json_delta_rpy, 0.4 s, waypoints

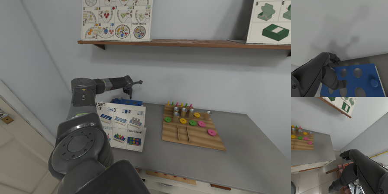R 351 -233 587, 0 0 -100, 100 0 0, 96, tips 15 -12 123, 21 106 124, 4 106 125, -13 107 122, -28 104 102. L 406 729 155, 1 1 -100, -39 -92 -1, 55, tips 15 -12 125, 24 -82 125, 7 -82 126, -10 -40 66, -21 -39 60. Base. Head 50 35. Camera 46 70 666, 52 63 -58, 77 -64 0

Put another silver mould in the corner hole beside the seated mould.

{"right": {"position": {"x": 0.3, "y": 0.1, "z": 0.0}}, "left": {"position": {"x": 87.9, "y": -124.1, "z": 3.6}, "rotation": {"roll": -0.2, "pitch": -0.1, "yaw": -25.3}, "grip": 0.58, "thumb": {"thumb_x": 0.0, "thumb_y": 0.2, "thumb_z": 0.0}, "index": {"index_x": 0.0, "index_y": -0.2, "index_z": 0.0}, "middle": {"middle_x": 0.0, "middle_y": -0.2, "middle_z": 0.0}, "ring": {"ring_x": -0.1, "ring_y": -0.2, "ring_z": -0.3}, "little": {"little_x": 0.3, "little_y": 0.0, "little_z": 0.0}}, "base": {"forward": 0.0, "left": 0.1, "turn_left": 0.0}}
